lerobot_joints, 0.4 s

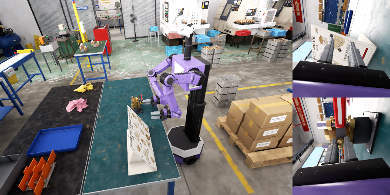R joints 66 3 61 93 -141 -144 77, 490 20 92, 99 -17 0, -2 -14 -99, 18. L joints 108 5 -10 125 -74 141 37, 479 276 119, 98 -18 0, 0 0 -100, 36. Torso joints 819. Base. Camera 734 1254 982, -18 -81 -55, -97 25 -6
{"right_j1.pos": 65.8, "right_j2.pos": 3.1, "right_j3.pos": 60.7, "right_j4.pos": 93.3, "right_j5.pos": -141.2, "right_j6.pos": -144.2, "right_j7.pos": 77.4, "right_grip.pos": 19, "left_j1.pos": 107.6, "left_j2.pos": 5.2, "left_j3.pos": -10.1, "left_j4.pos": 125.5, "left_j5.pos": -73.7, "left_j6.pos": 140.8, "left_j7.pos": 37.1, "left_grip.pos": 38, "t1.pos": 819.4, "forward.pos": 0.0, "left.pos": 0.0, "turn_left.pos": 0.0}

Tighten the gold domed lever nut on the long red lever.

{"right_j1.pos": 65.1, "right_j2.pos": 3.3, "right_j3.pos": 61.3, "right_j4.pos": 93.2, "right_j5.pos": -142.6, "right_j6.pos": -143.4, "right_j7.pos": 80.9, "right_grip.pos": 0, "left_j1.pos": 107.6, "left_j2.pos": 5.3, "left_j3.pos": -10.1, "left_j4.pos": 125.4, "left_j5.pos": -73.6, "left_j6.pos": 140.7, "left_j7.pos": 37.2, "left_grip.pos": 38, "t1.pos": 819.4, "forward.pos": 0.0, "left.pos": 0.0, "turn_left.pos": 0.0}
